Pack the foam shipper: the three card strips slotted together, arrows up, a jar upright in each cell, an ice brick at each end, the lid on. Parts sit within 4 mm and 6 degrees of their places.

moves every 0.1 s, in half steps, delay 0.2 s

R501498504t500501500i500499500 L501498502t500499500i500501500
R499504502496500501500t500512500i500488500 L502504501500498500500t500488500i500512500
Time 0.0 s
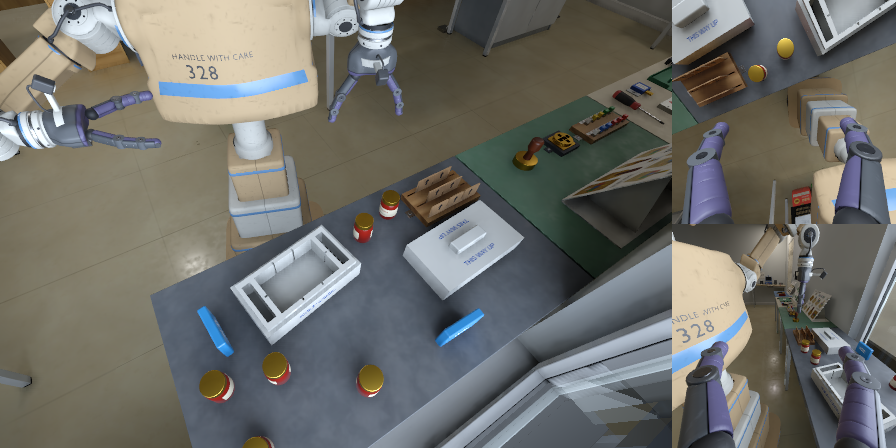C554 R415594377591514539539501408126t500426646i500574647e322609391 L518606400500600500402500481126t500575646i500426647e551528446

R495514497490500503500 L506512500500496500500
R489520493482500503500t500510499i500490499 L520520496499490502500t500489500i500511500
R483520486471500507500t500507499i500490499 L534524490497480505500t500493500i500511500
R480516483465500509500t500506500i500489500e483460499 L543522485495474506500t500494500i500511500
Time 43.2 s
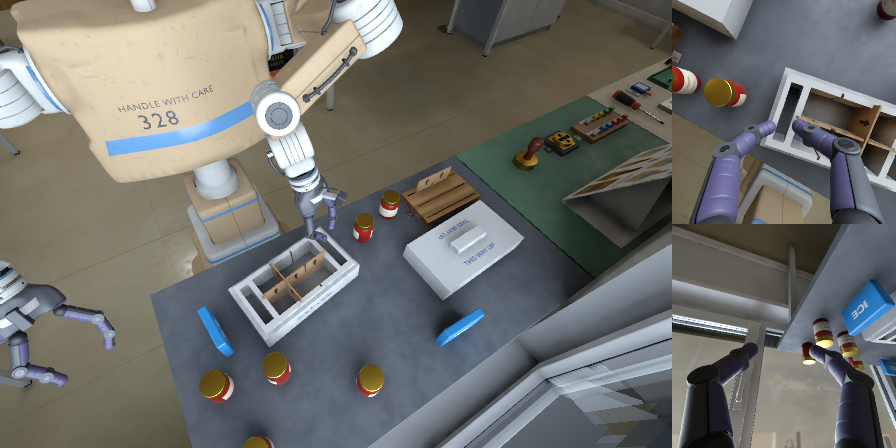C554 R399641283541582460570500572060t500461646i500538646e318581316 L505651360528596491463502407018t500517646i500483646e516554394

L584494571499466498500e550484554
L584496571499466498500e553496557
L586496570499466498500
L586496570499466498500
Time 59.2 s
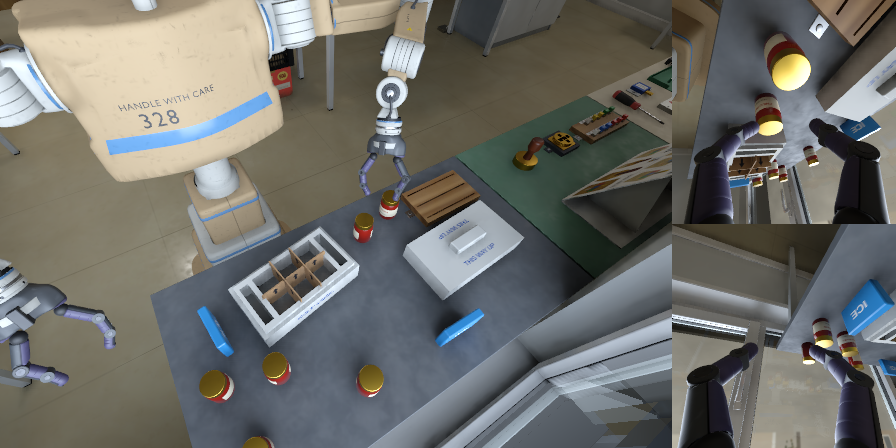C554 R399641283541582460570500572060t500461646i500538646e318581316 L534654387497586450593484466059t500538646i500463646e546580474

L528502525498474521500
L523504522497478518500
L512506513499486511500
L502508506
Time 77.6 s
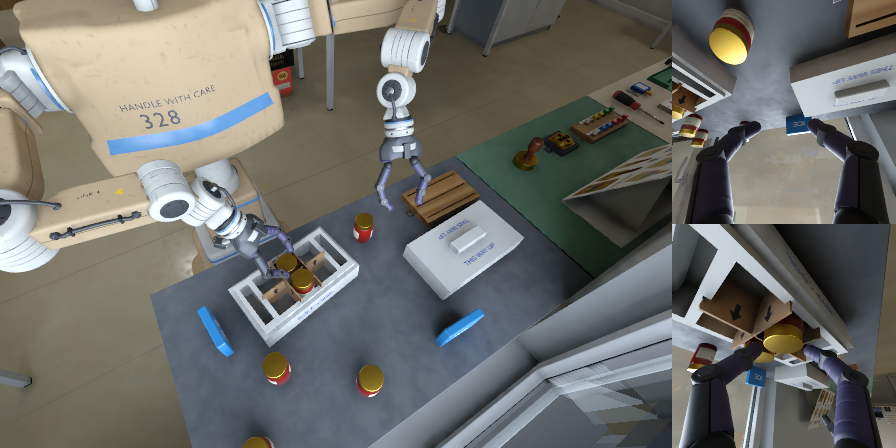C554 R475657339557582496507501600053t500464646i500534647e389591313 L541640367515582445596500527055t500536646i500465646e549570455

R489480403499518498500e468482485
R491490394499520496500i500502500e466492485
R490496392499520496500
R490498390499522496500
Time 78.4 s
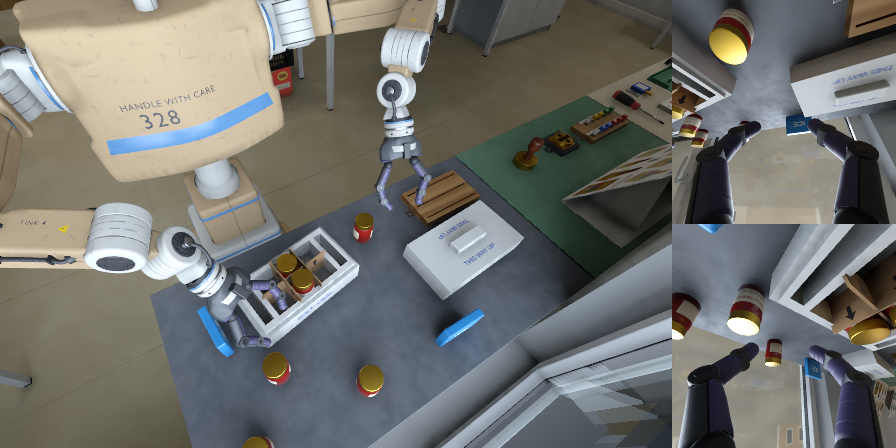C554 R472653296556580480534500594059t500462646i500537647e378588309 L541640367515582445596500527055t500536646i500465646e549570456

R490500390496522495500
R488500393497520497500
R490500392497522497500
R491502396497522497500
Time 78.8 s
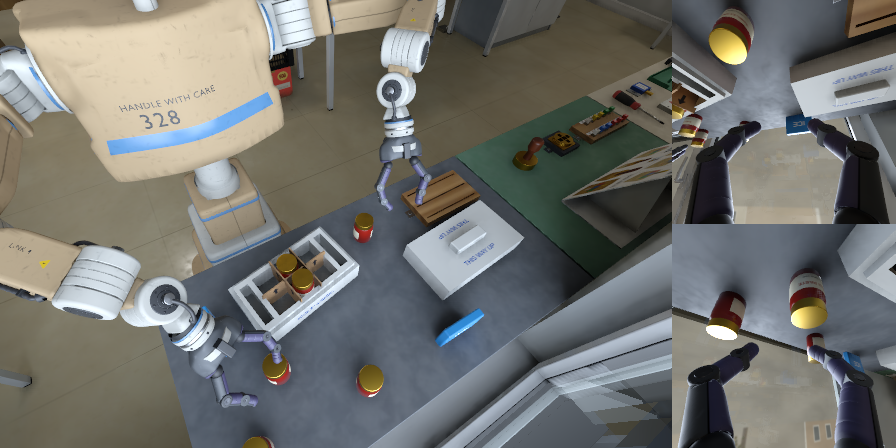C554 R471654272555578470548500588059t500462646i500537647e380588309 L541640367515582445596500527055t500536646i500465646e549570456

R491504415497518497500
R493506437497514497500
R494506466
R496506493
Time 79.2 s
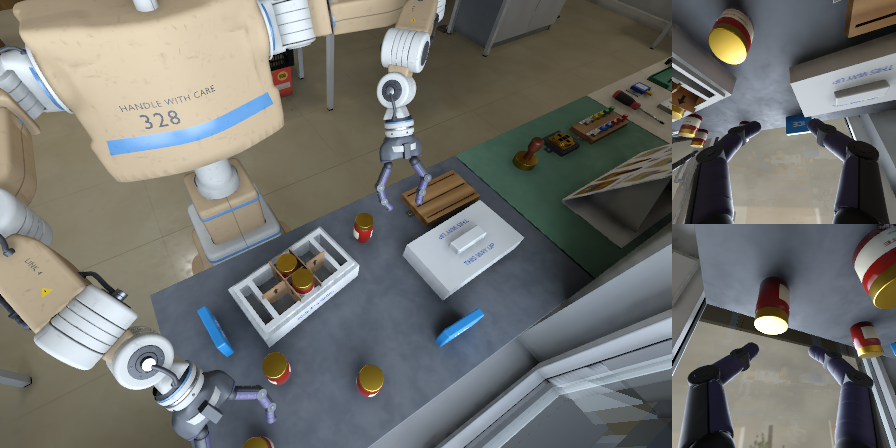C554 R469655253552577463559499581059t500462646i500537647e391590314 L541640367515582445596500527055t500536646i500465646e549570456

R497506503
R497502505
hold
hold
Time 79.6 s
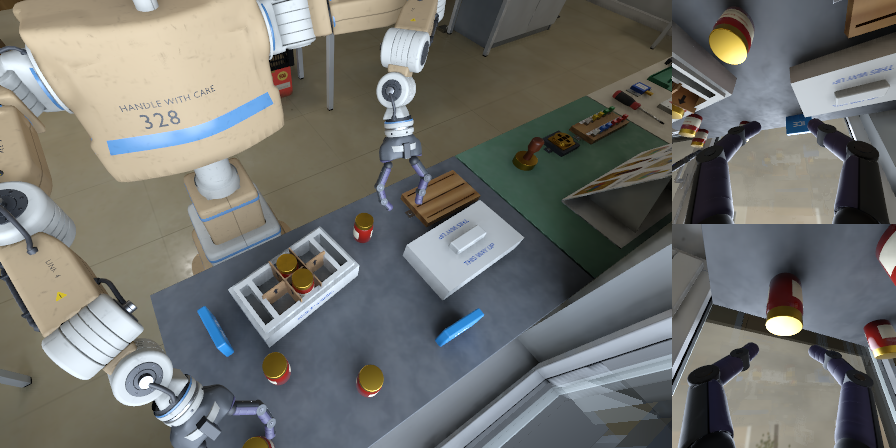C554 R469657251552577462560500580059t500462646i500537647e394591316 L541640367515582445596500527055t500536646i500465646e549570456

hold
hold
R494506506
R494518506
R494528506
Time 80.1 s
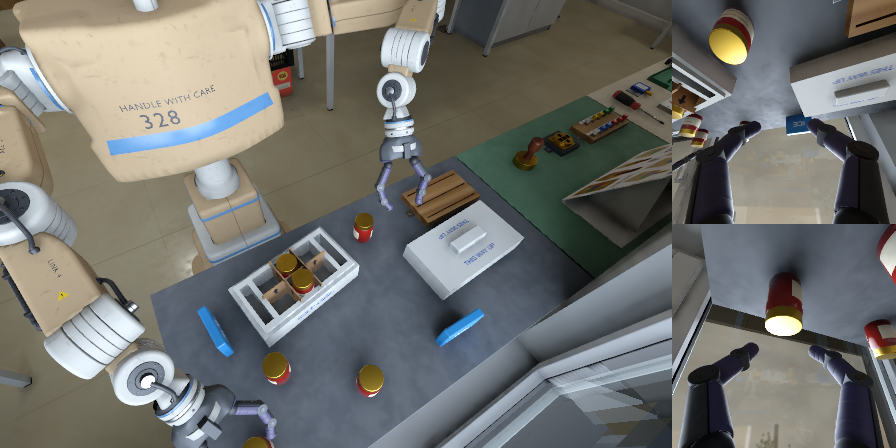C554 R469658251551577462560500580059t500462646i500537647e394591316 L541640367515582445596500527055t500536646i500465646e549570456

R494530506t500506500i500494500
R494522506t500503500i500496500
R494512506t500512498i500483497
R494504506t500505500i500495500
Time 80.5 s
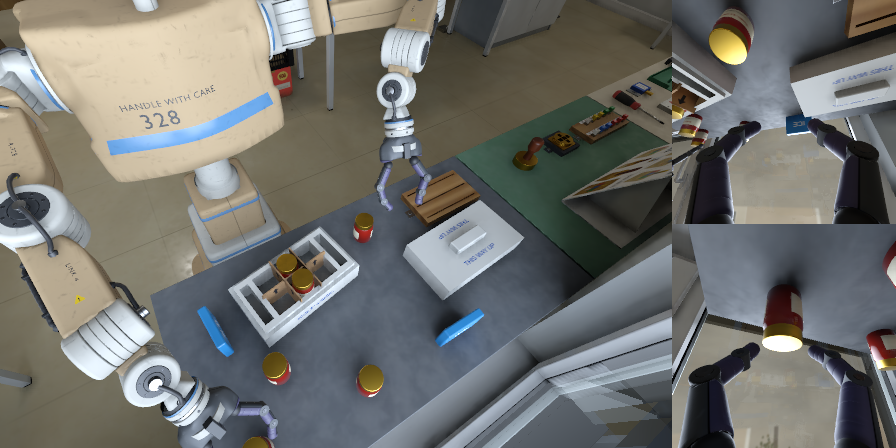C554 R469664251552577462560500580051t500466646i500533647e397595319 L541640367515582445596500527055t500536646i500465646e549570456

R494500506t500504501i500496501
Rt500507499i500489498
Rt500518494i500473490
Rt500523492i500466486
Rt500518494i500472489
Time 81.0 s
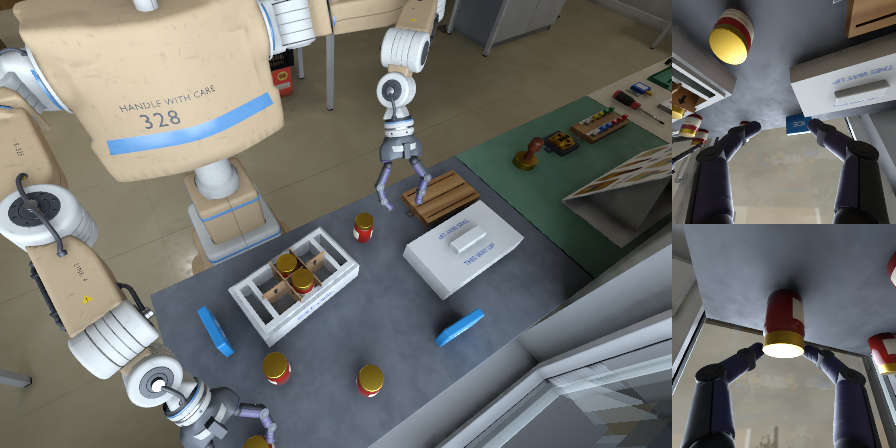C554 R469665251552577462560500580039t500472645i500527646e398596320 L541640367515582445596500527055t500536646i500465646e549570456

Rt500518495i500473491
Rt500516495i500476492
R494488506t500515496i500478493
R492476507t500514497i500479494
R493452511t500513497i500480494
R493426517500498500500
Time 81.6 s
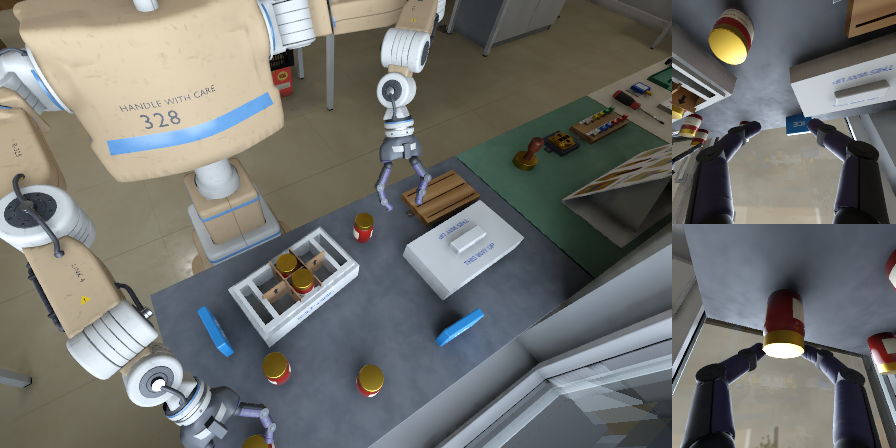C554 R469662251551577461560500580039t500471646i500527646e396595318 L541640367515582445596500527055t500536646i500465646e549570456

R496412535500492500500t500512497i500482495
R498418557500486500500i500483495e453468475
R500432575502482499500t500511497i500484495e459486481
R501450587502478499500i500484496e467496487
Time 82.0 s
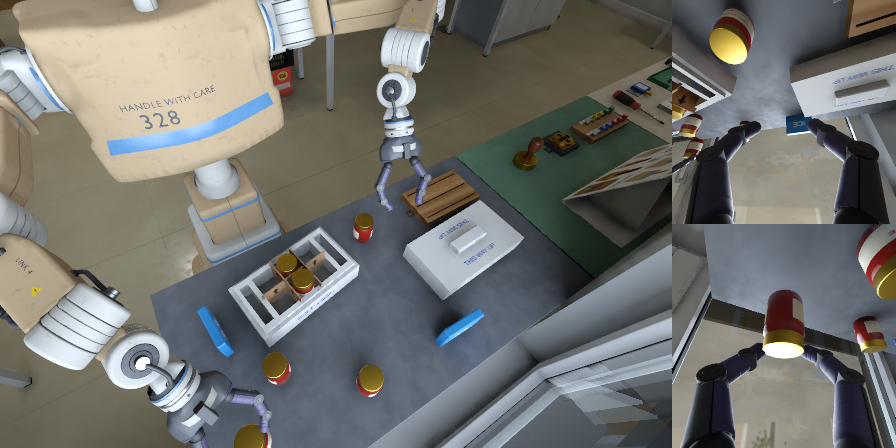C554 R469647258553576463556501583039t500471646i500527646e384587310 L541640367515582445596500527055t500536646i500465646e549570456

R502462598502476499500t500510497e472494490
R504474601502474499500i500485496
R504482603502474499500
R505488605502474501500
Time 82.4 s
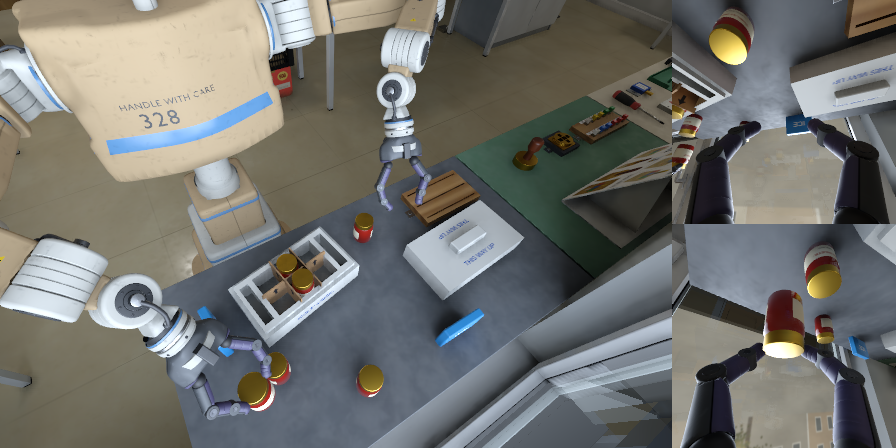C554 R470639278559576473542501591040t500471646i500527646e376586308 L541640367515582445596500527055t500536646i500465646e549570456

R505492607502472501500i500483495
R505494605502472499500
R504496603502474499500
R504498601502476501500
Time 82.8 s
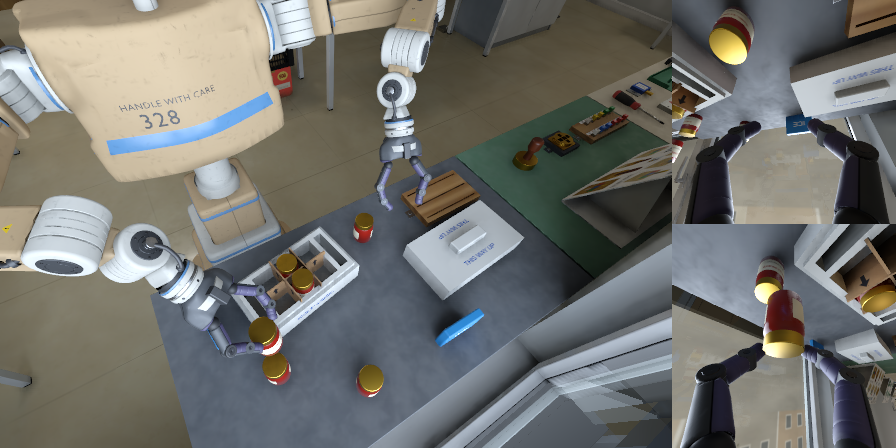C554 R472638300563576484524501597040t500471646i500527646e374587307 L541640367515582445596500527055t500536646i500465646e549570456

R504502589502478501500
R503504566502482499500
R500508542500488500500
R498508520
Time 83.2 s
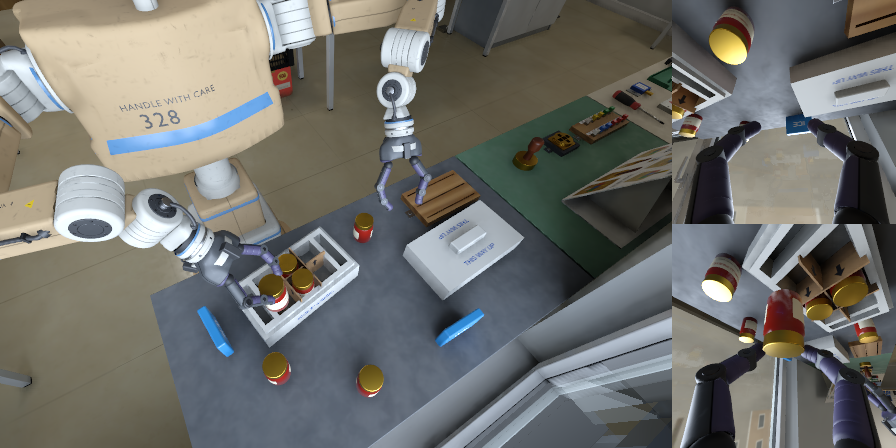C554 R473638318564576494509500600040t500471646i500527646e376589308 L541640368515582445596500527055t500536646i500465646e549570456

R497504505
R496502501
hold
hold
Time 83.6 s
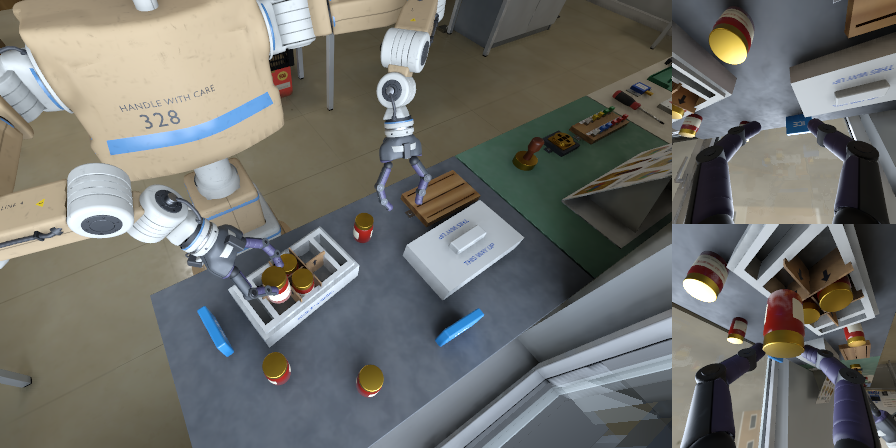C554 R473640320564577495506501600040t500471646i500527646e377590308 L541640367515582445596500527055t500536646i500465646e549570456

hold
R500502500502500501500
R502508501501500504500
R501514502
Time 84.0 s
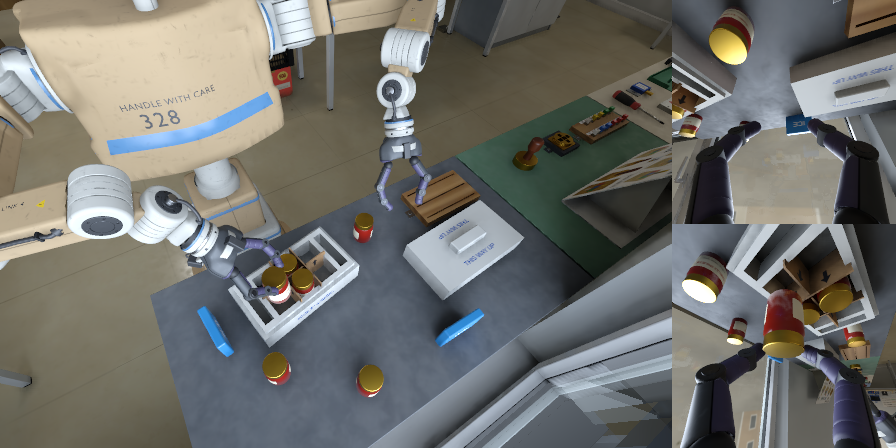C554 R474641320564577496506499600040t500471646i500527646e377590308 L541640367515582445596500527055t500536646i500465646e549570456

R498520501
R496522499
R496520499
R498526501
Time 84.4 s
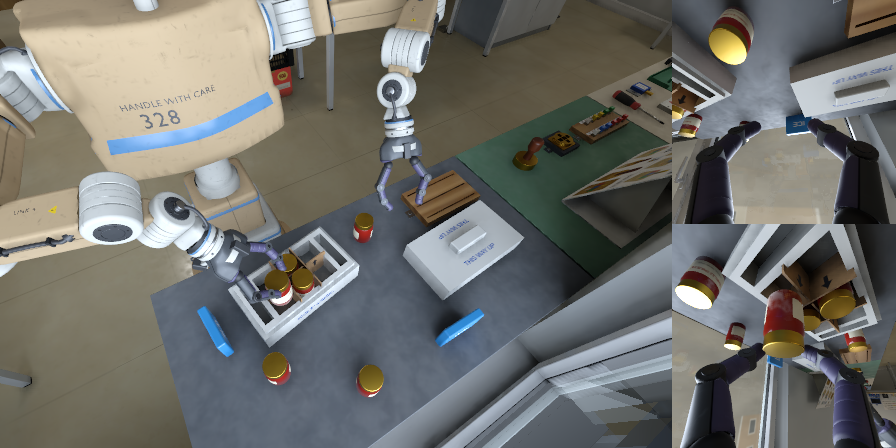C554 R474646320563578496506500600040t500471646i500527646e378592309 L541640367515582445596500527055t500536646i500465646e549570456

R498534501
R497536503e497520503
R494538502e497518503
R496536499
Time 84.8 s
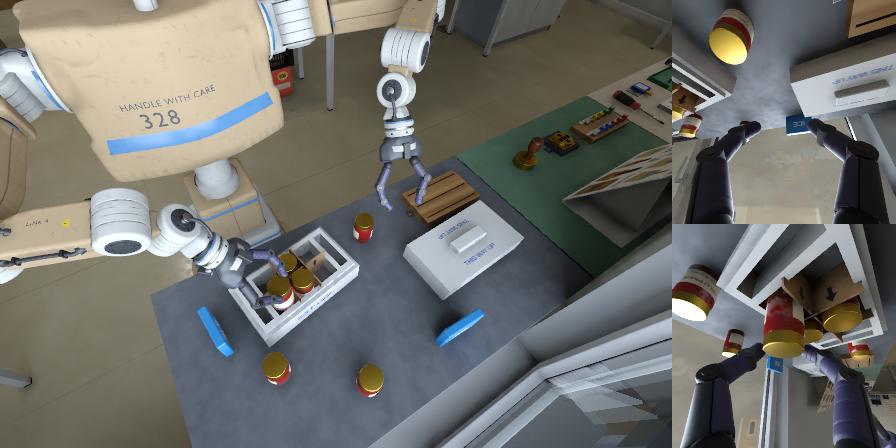C554 R474653320563578496506500600040t500471646i500527646e377597310 L541640367515582445596500527055t500536646i500465646e549570456

R496534501
R496524501
R496514501
R498504501
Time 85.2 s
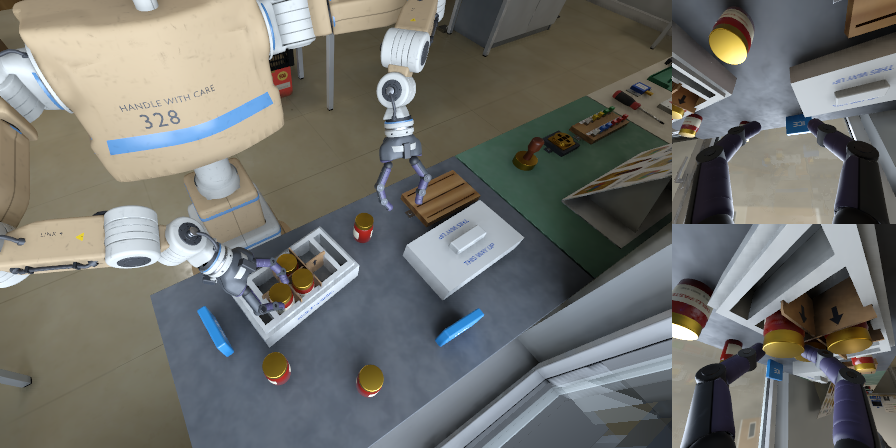C554 R474661320563578496506500600040t500471646i500527646e377601310 L541640367515582445596500527055t500536646i500465646e549570456

hold
Rt500512497i500482495
R496498501
Ri500481495
Rt500509498i500486496
R496496501t500503499i500495499 L496486501
R497494503t500499500i500501500 L496472501
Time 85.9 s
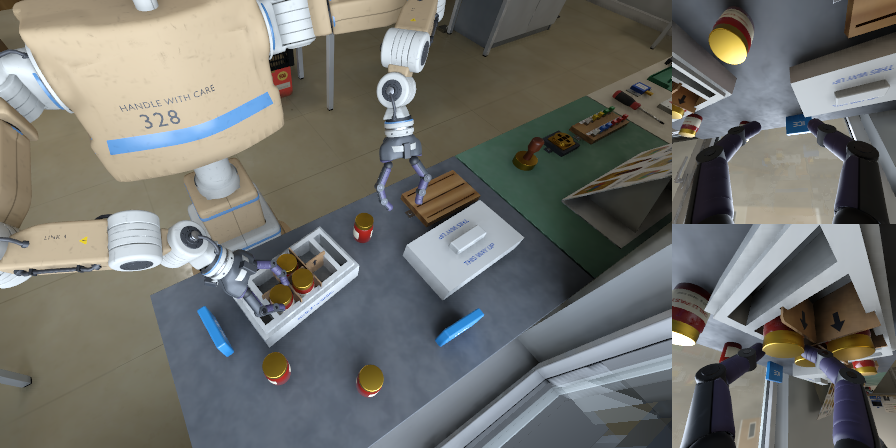C554 R474661320563578496506500600039t500471646i500527646e376601311 L541640367515582445596500527055t500536646i500465646e549570456

Rt500497500i500503500 L498452501
R496494501t500495500i500505500 L496436501
R496482501t500494500i500508500 L496428501
R498464501t500496500 L496428501
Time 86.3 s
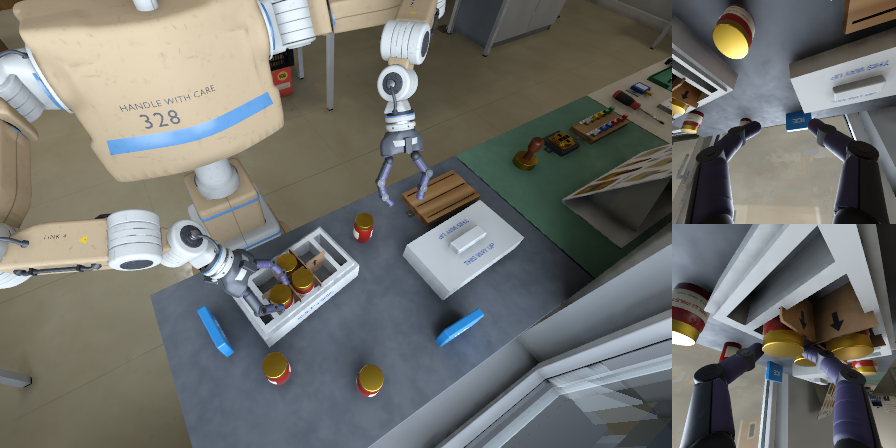C554 R474661321563578496506500600044t500468646i500529646e376601311 L541633368515582444596500527055t500536646i500465646e548567456

R498436501t500499500i500504500 L498444501
R497410503i500501500 L498464501
R498394501 L496480499
R498390501
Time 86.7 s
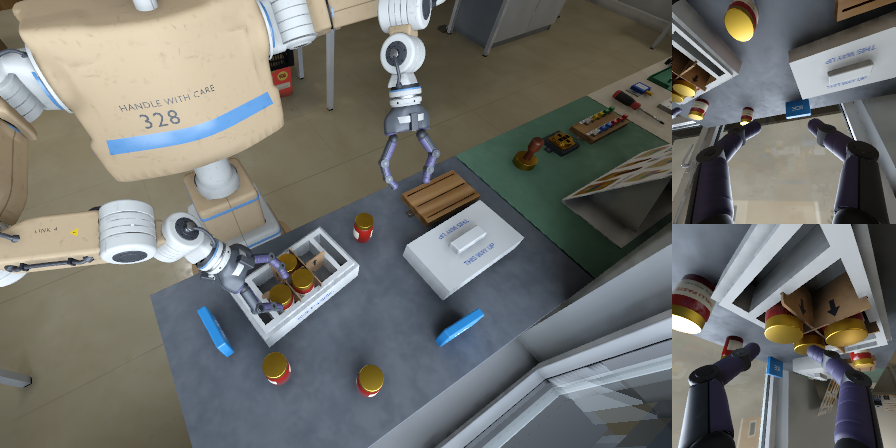C554 R474651321563577496506500600055t500464646i500535646e377594309 L541621368515582444596500527055t500536646i500465646e547563457

R498392501 L496496501
R497402503
R497422503
R498450501
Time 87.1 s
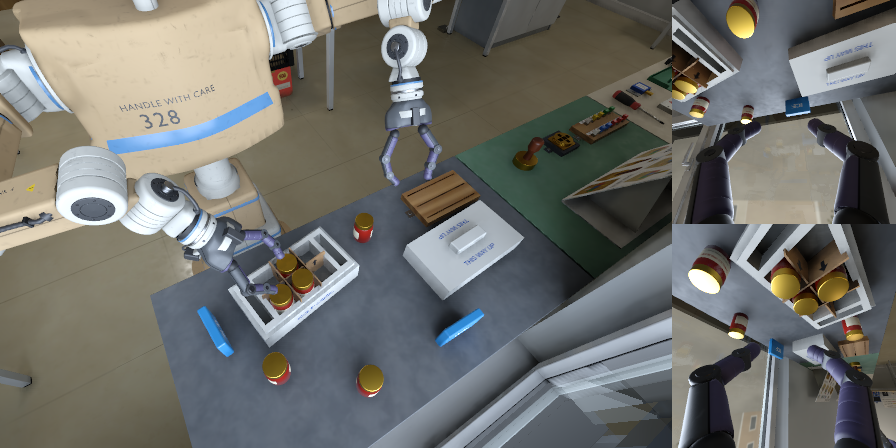C554 R474626320563577496507500600055t500464646i500535646e379580309 L541620368515582445596500527055t500536646i500465646e547562456

R498474501
hold
hold
L496498501
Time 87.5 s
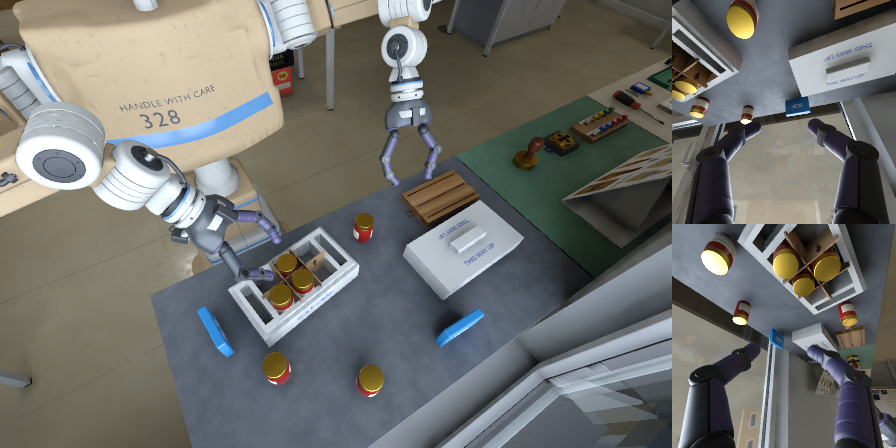C554 R474620321563578496506500600055t500464646i500535646e380576309 L541620368515582445596500527055t500536646i500465646e547562456

R496506501e502508499 L496506501e502514493
R496520501e504528499 L498520501e505540488
R496536501e506548500 L498534501e508564485
R498548501e506558498 L498546501e508574485
R498544501502500499500e506554498 L496544501e507568488
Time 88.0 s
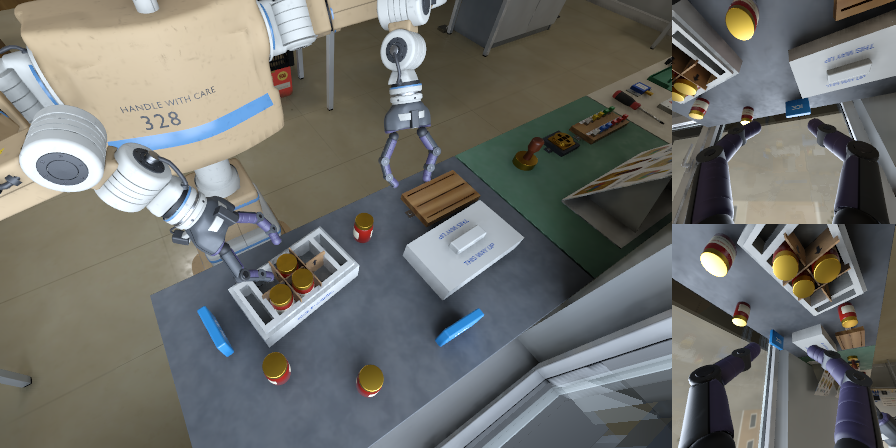C554 R474624321563578496506500600055t500464646i500535646e381581309 L541623368515582445596500527055t500536646i500465646e548570455

R496540501e504550499 L496540501e505560488
R496530501e504538499 L496530501e503548489
R496528501e506536500 L496528501e502542491
R496532501e506542498 L496534501e503550491
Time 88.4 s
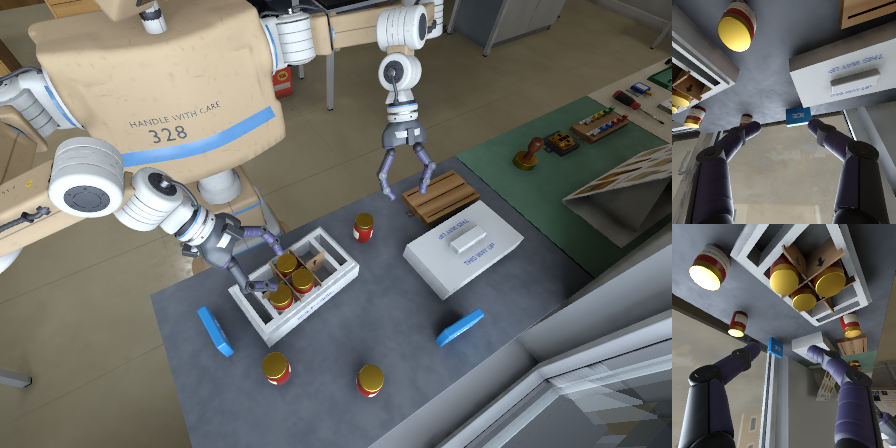C554 R474633321563578497506499600055t500464646i500535646e381592309 L541633367515582445596500527055t500536646i500465646e550583454

R498536501e506544498 L498534501e503554489
R498538501e506546498 L498536501e503554489
R496536501e506546498 L496536501e502546491
R496532501e506542498 L496532501e502542493
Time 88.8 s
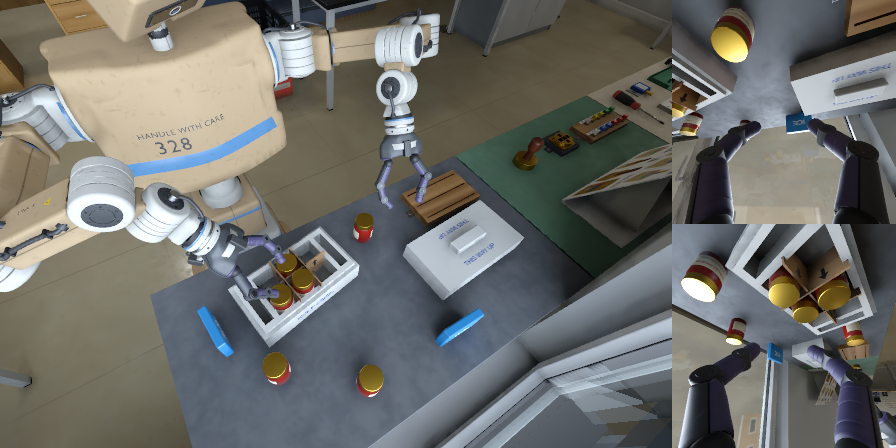C554 R474641320563578497506499600055t500464646i500535646e382601308 L541641367515582445596500527055t500536646i500465646e550594452

R497520503e508534500 L496520501e500532492
Re509518502
hold
hold
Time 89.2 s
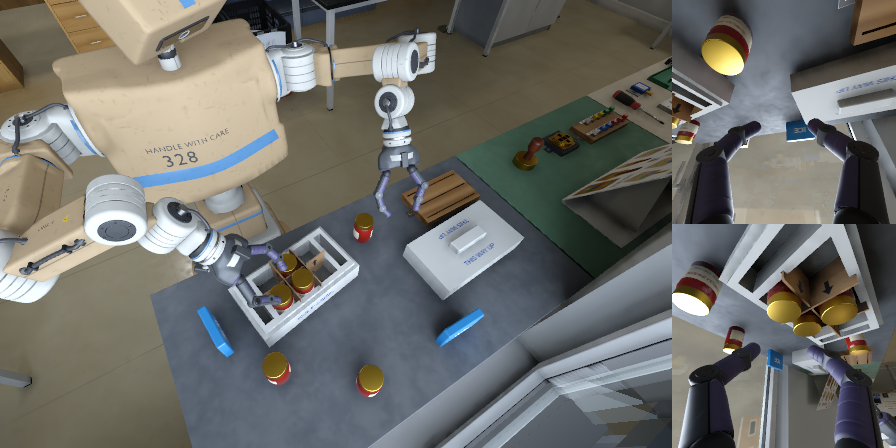C554 R474647321563578497506499600055t500464646i500535646e383608308 L541647367515582445596500527055t500536646i500465646e550600452

hold
hold
R497494490498502501500t500498500i500502500
R497490476e493480498
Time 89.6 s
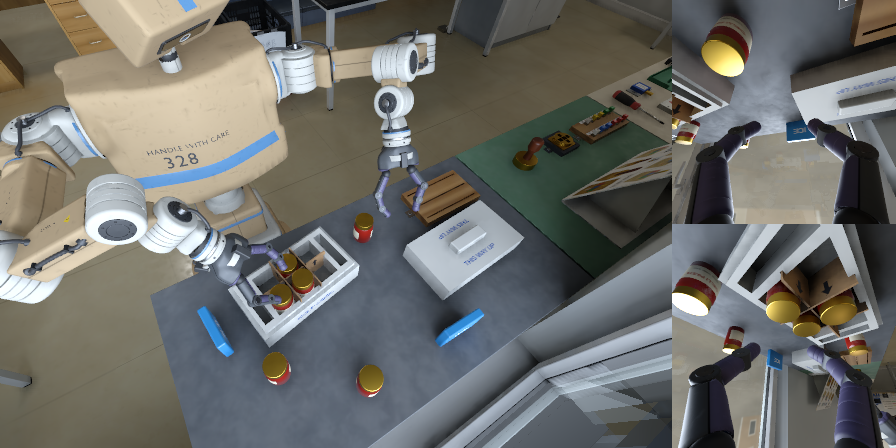C554 R474647321563578497506499600055t500464646i500535646e383608308 L541647368515582445596500527055t500536646i500465646e550600452

R496496453501502502500e484470494
R496508430501502504500e482476497
R495516416499504504500e491486497
R496522411499504504500
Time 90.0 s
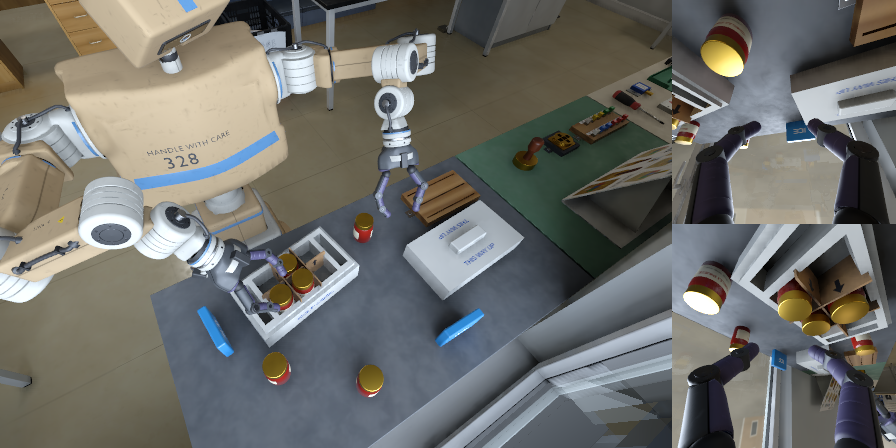C554 R474647313561579496508499600058t500462646i500537646e380603307 L541647368515582445596500527055t500536646i500465646e550600452

R497526413499504504500
R496526418499504502500
R497524434499504502500
R497518457499504502500
